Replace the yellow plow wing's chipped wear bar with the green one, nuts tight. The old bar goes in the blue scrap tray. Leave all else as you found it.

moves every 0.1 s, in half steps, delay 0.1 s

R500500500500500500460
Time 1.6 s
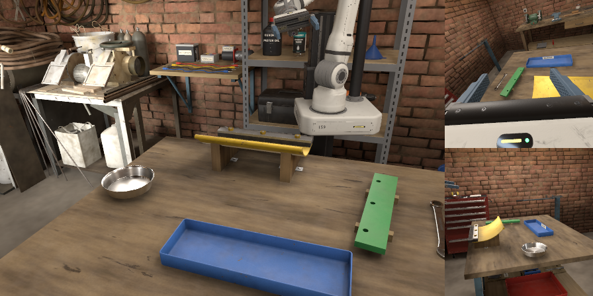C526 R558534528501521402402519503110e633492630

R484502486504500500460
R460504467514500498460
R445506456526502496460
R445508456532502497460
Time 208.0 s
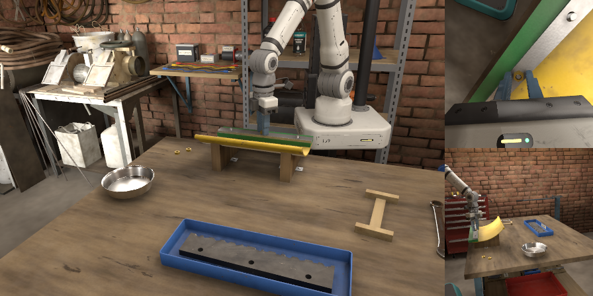C526 R530612512500600500555500416025e585496562

R500500500500386500500
R500500500501386498500
R500498500500386500500
R500500500500386500500
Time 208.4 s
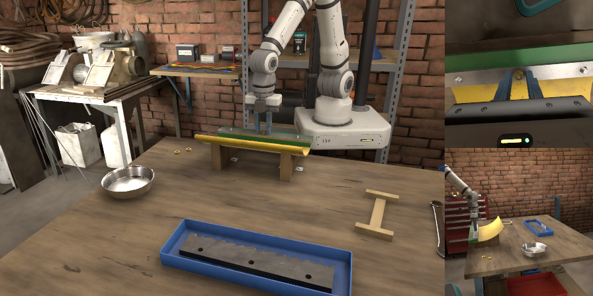C526 R530612512500600500598500482025e584496562

R501500503500388500500
R500500500500388500500
R498500499500386500500
R500500500500386500500
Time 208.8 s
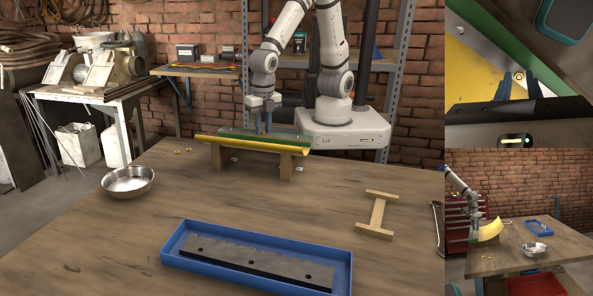C526 R530612512500600500581500558025e584496562

R500500500500386500500
R500500500500388500500
R500498500500388500500
R500498500500394500500
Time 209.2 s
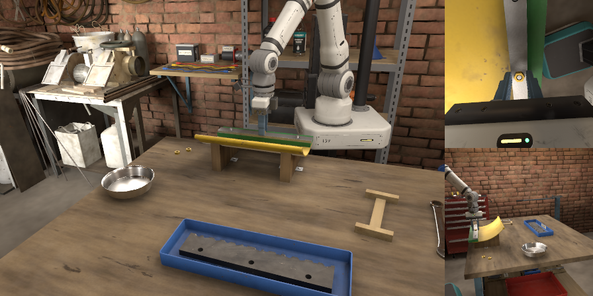C526 R530612512500600500515500599025e584496562

R500500500500430500500
hold
hold
R500498500500500500483
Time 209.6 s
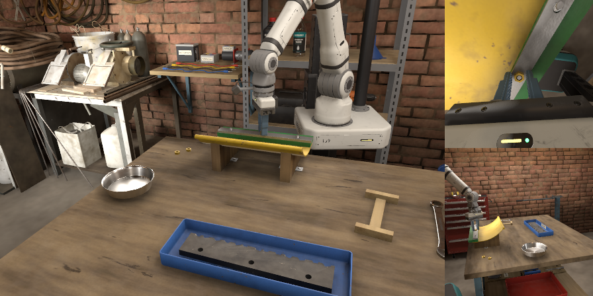C526 R530612512500600500484500599025e584496562

hold
R500500500
hold
hold
hold
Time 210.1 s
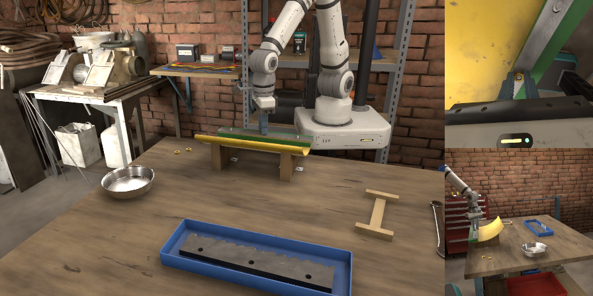C526 R530612512500600500484500599016e584496562

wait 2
R500500500500546500500
R500500500500592500500
R500500500500614500500
R501500498500614500500
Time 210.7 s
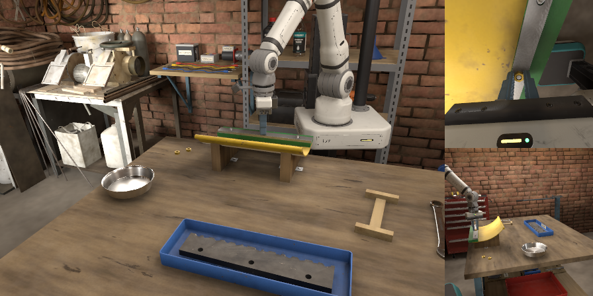C526 R530612513500600500524500597016e584496562

R501500498500616500500
R501500498500616500500
R501500498500616500500
R501500498500616500500
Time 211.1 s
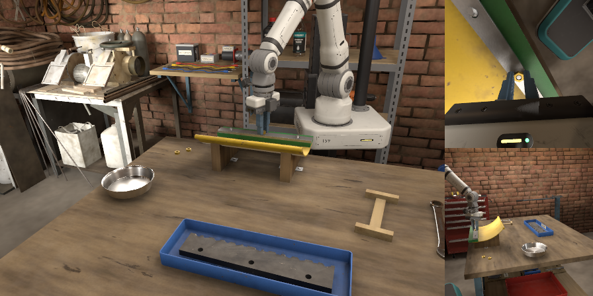C526 R530612513500600500587500548016e584496562

R499500497500616500500
R499500497500616500500
R499500497500616500500
R499500497501616503500
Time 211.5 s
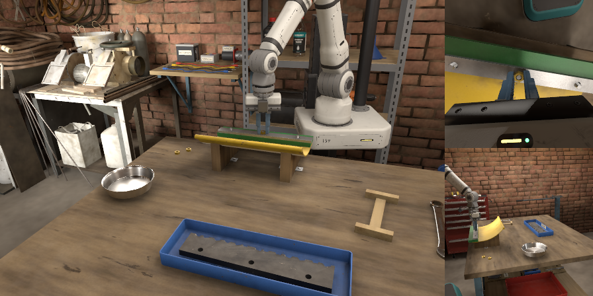C526 R530612513500600500595500469016e584496562

R499500497501616503500
R498500499500616500500
R498500499500616500500
R498500499499616502500
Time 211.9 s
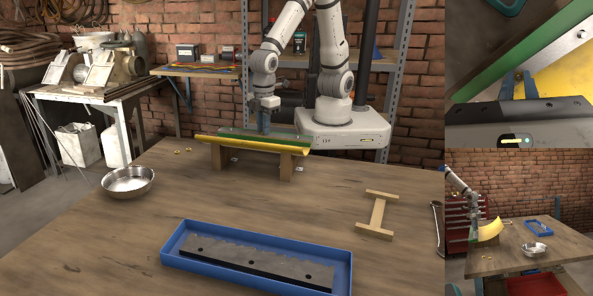C526 R530613513500600500541500409016e584496561

R498500499499616502500
R498500499499616502500
R498500499500616500500
R498500499500616500500
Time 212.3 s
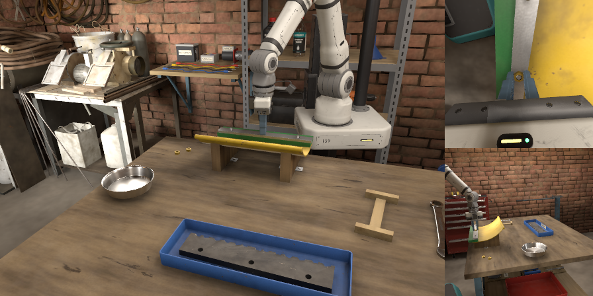C526 R530613512500600500461500408016e584496562

R498500499500616500500
R498500499502608501500
R500500500501572503500
R500500500499530502500
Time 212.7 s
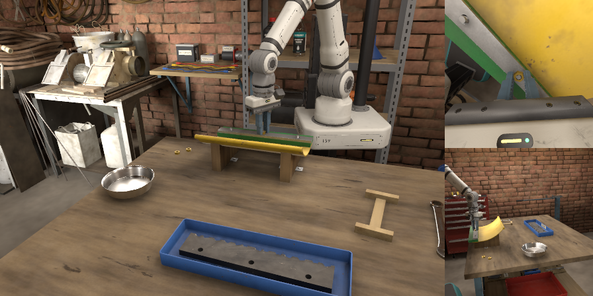C526 R530613513500600501408501460019e584496561

hold
hold
R500500500500502500510
R500500500500502500507
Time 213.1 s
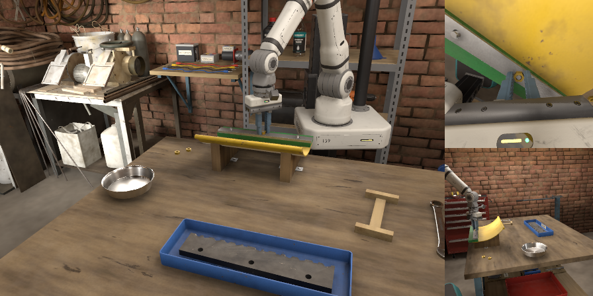C526 R530613512500600500406500465018e584496562

hold
hold
hold
hold
R488466501499498502500
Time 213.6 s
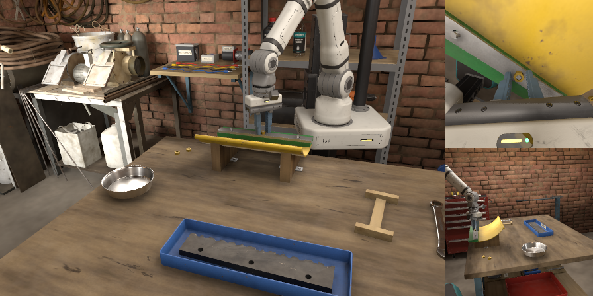C526 R530613512500600500406500466025e584496562

R476438505495496507500
R455438508488492517500
R439462510482488525500
R428480510480486531500
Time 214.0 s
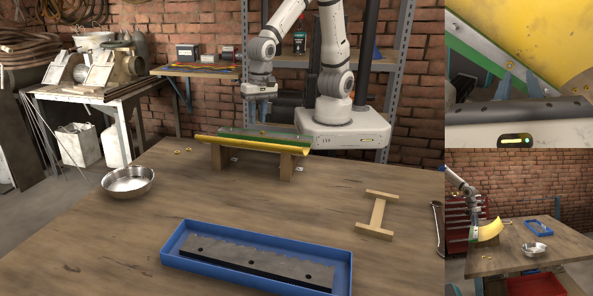C526 R521602514490599492409487462025e589494568

R427488512481486533500
R425490511485484535500
R418492512489482535500
R406494520499480528500
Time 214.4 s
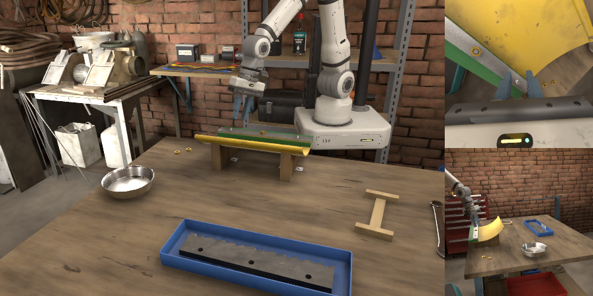C526 R506600516468593479420462454025e589493571

R392498527509478519500
R382504529515476515500
R385510528517476512500
R398520527520476500500
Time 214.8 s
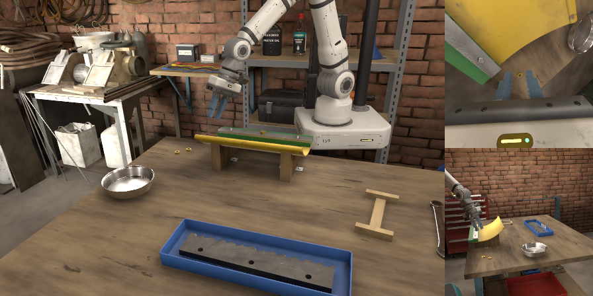C526 R483600522461590480433458439025e576497568

R414528526523478488500
R434536521522482479500
R453540518521484472500
R468546514518486469500
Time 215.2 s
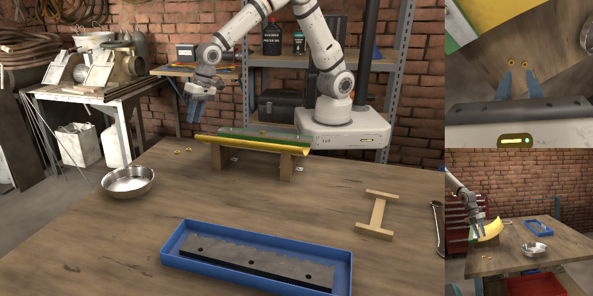C526 R468607526476597490439477424025e559507563

R475554511516486468500
R485564509513488471500
R491566505510492476500
R497544503506496485500
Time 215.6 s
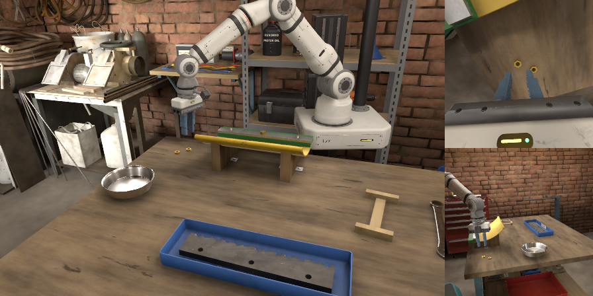C526 R465620528498600499443498418025e544519559

R499516502
hold
hold
R499518497
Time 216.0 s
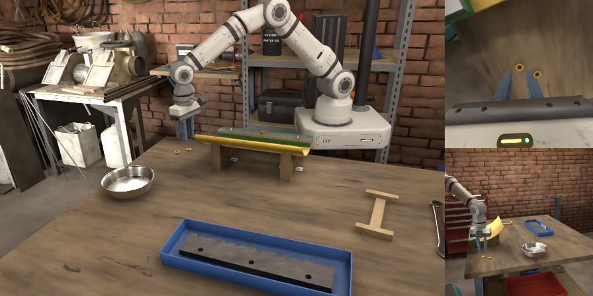C526 R464622529500600500443500418025e542521558

R499536497500502500500
R499544497
R498536499
R502530501
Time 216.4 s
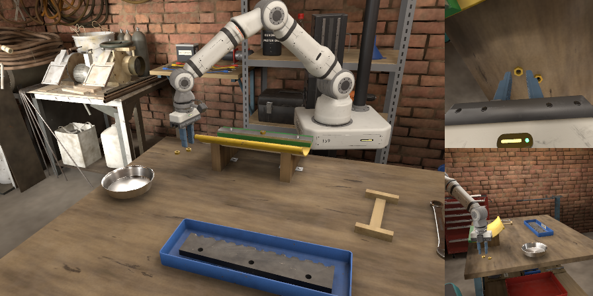C526 R464630528500600500443500418025e539524557

R500524500
R500514500
R500506500
hold
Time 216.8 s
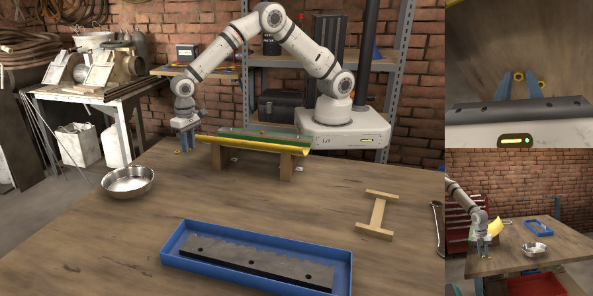C526 R464633528500600500443500418025e538525557

R500500500500500500483
R500500500
hold
hold
